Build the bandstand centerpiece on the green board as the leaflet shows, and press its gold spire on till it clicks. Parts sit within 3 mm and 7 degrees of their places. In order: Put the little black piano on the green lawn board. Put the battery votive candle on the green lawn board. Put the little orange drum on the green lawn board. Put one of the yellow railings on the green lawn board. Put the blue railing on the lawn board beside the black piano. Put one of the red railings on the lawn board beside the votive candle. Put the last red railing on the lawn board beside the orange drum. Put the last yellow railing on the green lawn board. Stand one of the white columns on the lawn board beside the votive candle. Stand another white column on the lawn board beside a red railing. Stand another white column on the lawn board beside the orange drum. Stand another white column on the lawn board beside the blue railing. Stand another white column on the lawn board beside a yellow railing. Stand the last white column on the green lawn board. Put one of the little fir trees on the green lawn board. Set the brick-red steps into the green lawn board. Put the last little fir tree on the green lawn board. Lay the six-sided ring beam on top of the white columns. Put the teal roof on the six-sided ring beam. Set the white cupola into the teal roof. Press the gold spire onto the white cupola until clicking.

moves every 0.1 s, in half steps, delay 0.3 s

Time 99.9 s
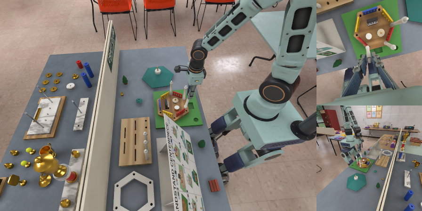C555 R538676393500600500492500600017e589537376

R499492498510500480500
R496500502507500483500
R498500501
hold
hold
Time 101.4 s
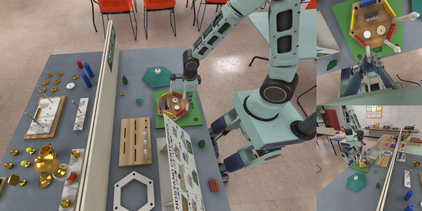C555 R537685393511599505492496600017e577542381

R500502500
hold
hold
hold
R500506500
R500512500
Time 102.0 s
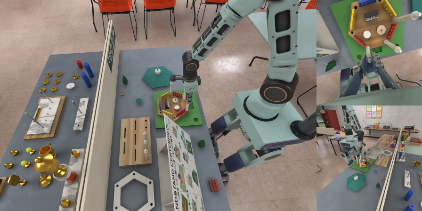C555 R538686393511599505492496600017e576542382

R500512500
R500508500500500500511
hold
hold
hold
R500498500
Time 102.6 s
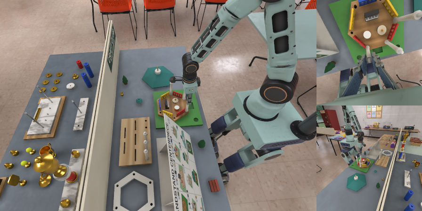C555 R538688393511599505492496600017e574543382

R500484500
R500468500
R500454500
R495446498500502500507
R467452482499510503500
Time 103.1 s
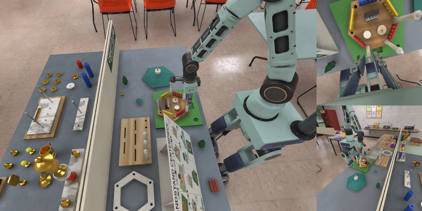C555 R538687393512599505492496600028e576543382

R438466463499518503500
R410480448499528503500
R398492440497536504500
R395498437498540505500
R395500435498542505500
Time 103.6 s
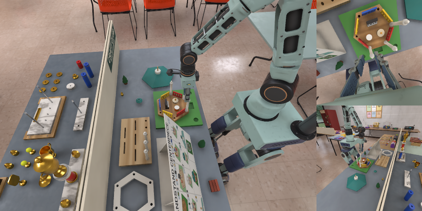C555 R531675389510599505499496600035e581539377

R398500431499544507500
R403502427500546509500
R407500418500544509500
R416500412499542507500e452530465
R428504410499536507500e458530463
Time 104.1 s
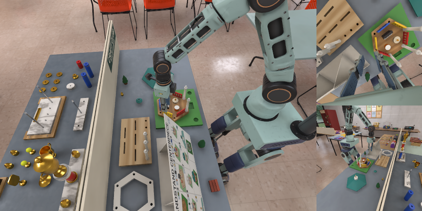C555 R505674374508600501532496595035e564547374

R442510417501528506500e463528460
R462516439500520504500
R477520462500512504500
R491514486
R498506496
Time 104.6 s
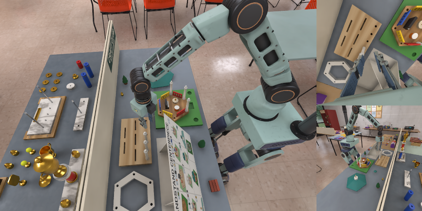C555 R483675351503600500565498576035e551555364

R500500500500500500500
hold
hold
R501514502
R501530502
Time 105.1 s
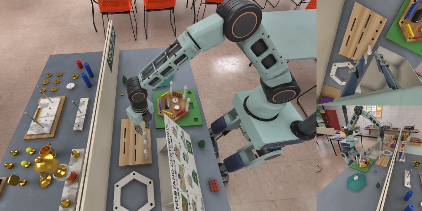C555 R478678344501600500571499570035e548558361

R500548500
R500556500
R502550499
R500536500
R500518500
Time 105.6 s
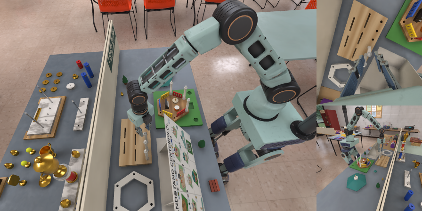C555 R478684344501600500571499570035e546560360

hold
R500500500
R500500500500500500476
hold
hold
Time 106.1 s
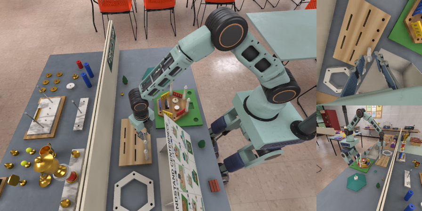C555 R479692344501600500571499571035e542564360

hold
hold
hold
hold
R500500500500500500490
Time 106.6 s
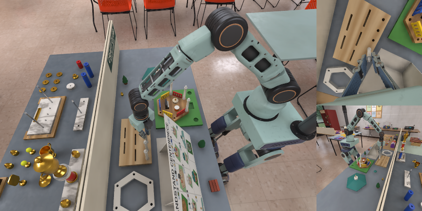C555 R479692344501600500571499571017e542564360

hold
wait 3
R500478500
R500456504
R507446523
R513448549
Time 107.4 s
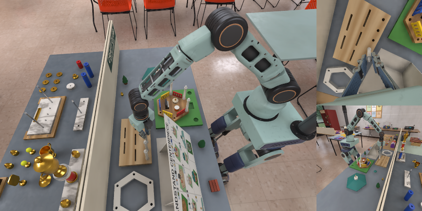C555 R479692344501600500571499571017e542564360

R520454579500498500500
R526462601500496500500
R528470609499496498500
R528476613499496498500
R529480615502494499500e531486551
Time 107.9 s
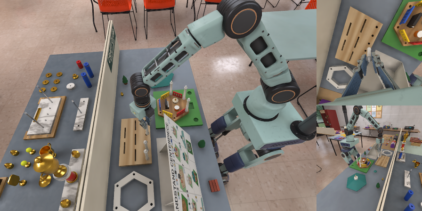C555 R481679354501600500570499571017e550556365

R530480614
R530484614502496499500
R528488613500496500500
R525496608500496500500
R524504595
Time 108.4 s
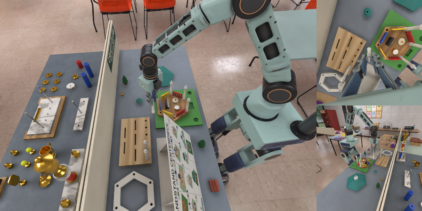C555 R488673381501600500567500574017e560551378

R519514566502498499500
R509520538
R503514516
hold
hold
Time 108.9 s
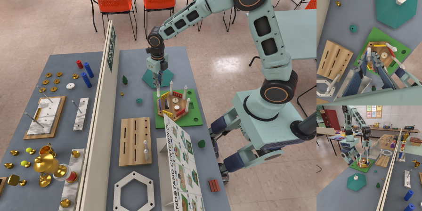C555 R496672411501600499565500576017e564551389

hold
R499522498
R499542498
R500550500
R500542500
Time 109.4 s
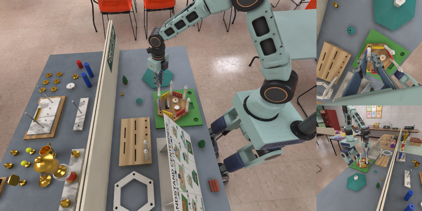C555 R496674413501600500565500576017e563552389

R500530500500500500500
R500518500
R500514500
R500516500
R500516500
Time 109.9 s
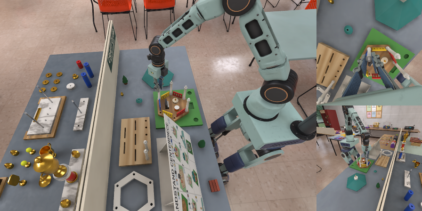C555 R496685412501600500565499576017e558557392

R500510500
R500504500
hold
hold
R500502500500500500511
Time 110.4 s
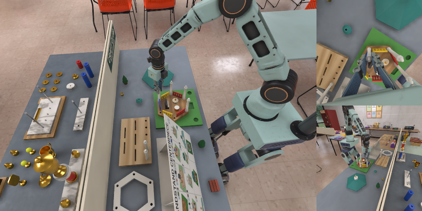C555 R496689412501600500565499576017e557559392

hold
hold
hold
R500490500
R500476500
R500460500e520482499
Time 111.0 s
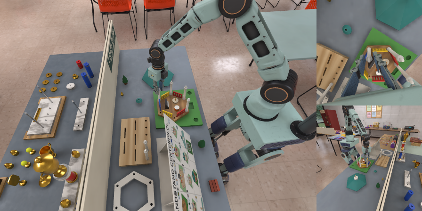C555 R496689412501600500565499576028e557559392

R500448500
R496444482500500500507
R490450447
R482464411499502498500
R475482388500504500500
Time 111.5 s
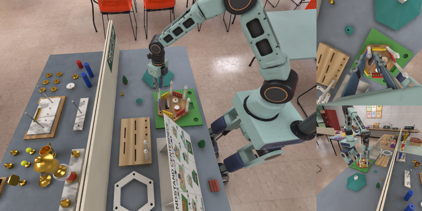C555 R496681413501600500565499576028e560555391

R474498377500504500500
R474504377500504500500
R473508375500504500500
R473510375498504501500
R473512375498504501500e473516458
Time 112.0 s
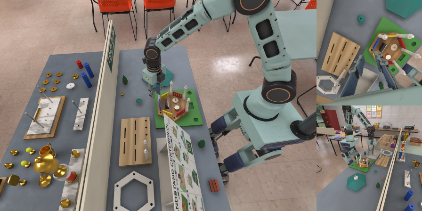C555 R492673392501600500566499575035e561550379

R474512377498504501500
R476512381500504500500
R476510385500504500500
R481510405
R486506434498502501500
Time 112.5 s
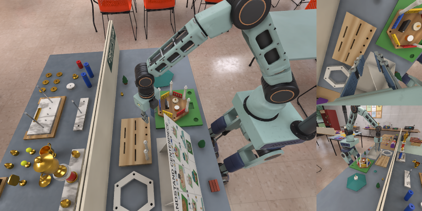C555 R484676355501600500570499572035e553554366

R490502460
R497502484
hold
hold
hold
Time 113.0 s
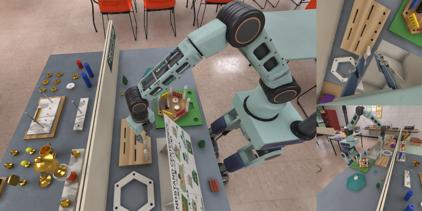C555 R479678333501600501571498570035e548558355

R500514500
R500530500
R500548500
R500556500
R501552502
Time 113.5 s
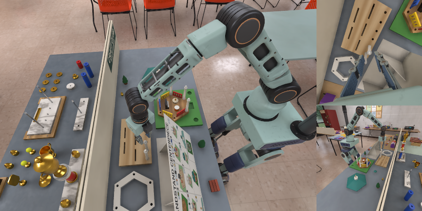C555 R479679332501600500571499570035e547559355

R501536502
R500518500
R500506500
hold
R501498502500500500476
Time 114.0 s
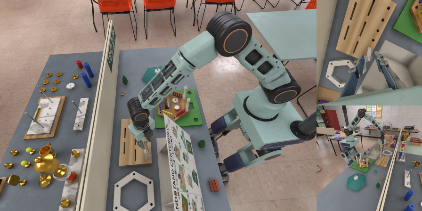C555 R479692332501600500571499570035e542564354

hold
R500500500
hold
hold
hold
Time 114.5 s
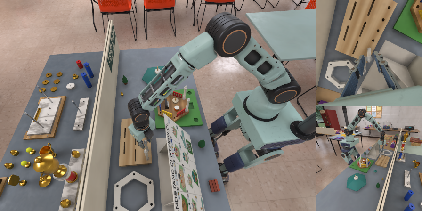C555 R479692333501600500571499570028e542565354

hold
R500500500500500500490
hold
hold
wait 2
R500480500
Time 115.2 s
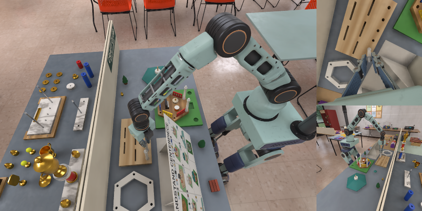C555 R479692333501600500571499570017e542565354

R499456503500498500500
R489442519500492500500
R476442543500482500500
R465452575499472498500e502496555
R469464597499466498500
R510474604500460500500
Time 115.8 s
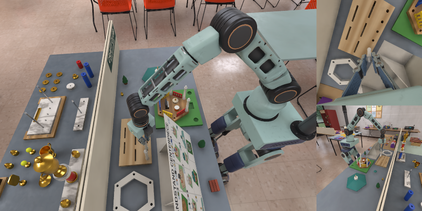C555 R478684334501600501569499572017e545561355

R557478595501456502500
R591482578501456502500
R604486568500454500500
R607490562501456497500
R609492556501458497500
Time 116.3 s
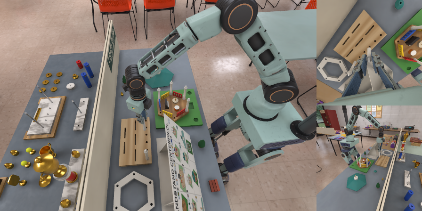C555 R479675358500600500542500591017e551556370

R606496554501462497500
R597500549501470497500
R570508535501480497500e541486511
R543514521499488498500
R519510511499494498500
